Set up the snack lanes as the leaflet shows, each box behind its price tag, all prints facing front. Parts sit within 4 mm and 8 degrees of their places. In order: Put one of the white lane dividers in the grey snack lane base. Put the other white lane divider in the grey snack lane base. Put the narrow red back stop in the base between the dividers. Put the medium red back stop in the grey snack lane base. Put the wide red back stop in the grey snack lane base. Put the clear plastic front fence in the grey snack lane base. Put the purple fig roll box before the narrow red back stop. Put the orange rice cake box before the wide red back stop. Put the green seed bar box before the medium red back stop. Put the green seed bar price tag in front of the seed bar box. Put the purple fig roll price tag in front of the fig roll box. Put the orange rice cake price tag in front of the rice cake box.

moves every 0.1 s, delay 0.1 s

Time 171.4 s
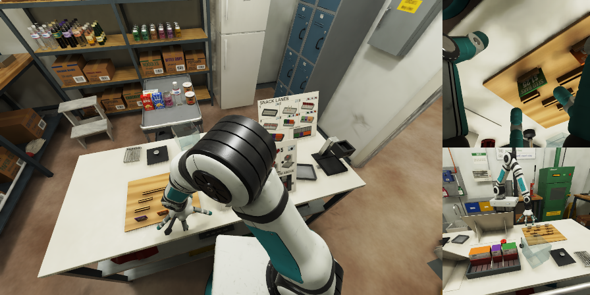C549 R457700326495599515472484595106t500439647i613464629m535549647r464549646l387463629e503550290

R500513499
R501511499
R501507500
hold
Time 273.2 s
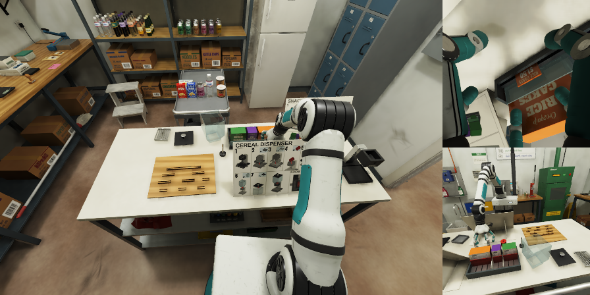C549 R571692426498597525492475596109t500438647i559481647m537551646r463551646l441481647e560568331

R470459502496500500500
R466465503495500500500
R466470503495500500500
R470477502496500500500
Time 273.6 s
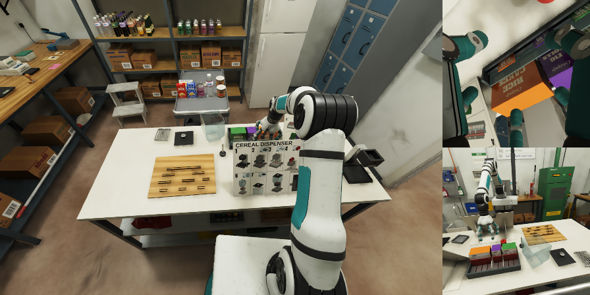C549 R557673427499598519492481598109t500438647i559481647m537551646r463551646l441481647e552561326

R476482501497500500500
R485488500498500500500
R492492499498500501500
R497496499
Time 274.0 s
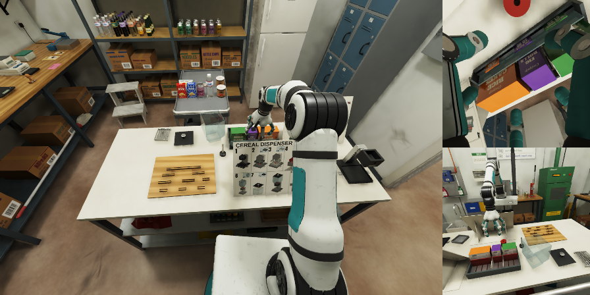C549 R548666428500599515493485599109t500438647i559481647m537551646r463551646l441481647e549561326

hold
R501499499
hold
hold
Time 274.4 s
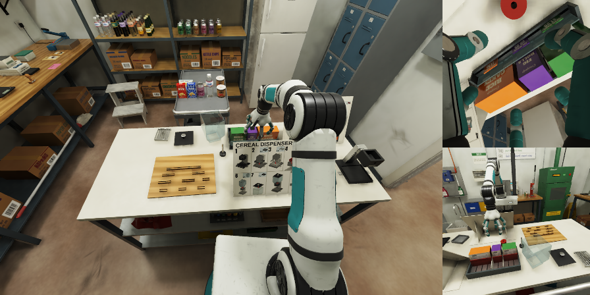C549 R547666428499599514493486599109t500438647i559481647m537551646r463551646l441481647e548561326

hold
hold
hold
hold
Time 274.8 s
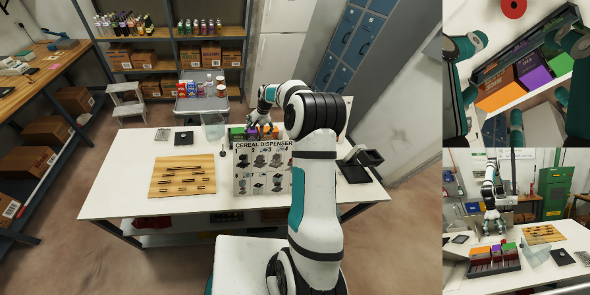C549 R548666428499599514493486599109t500438647i559481647m537551646r463551646l441481647e548561326

hold
hold
hold
hold
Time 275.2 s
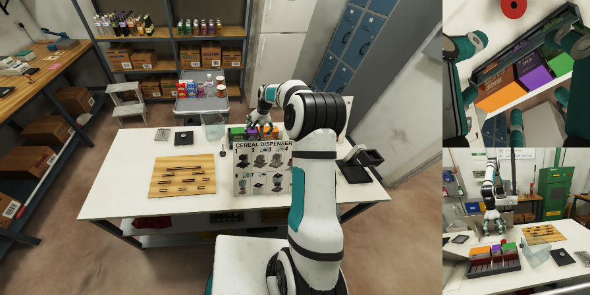C549 R548666428499599514493486599109t500438647i559481647m537551646r463551646l441481647e548561326

done
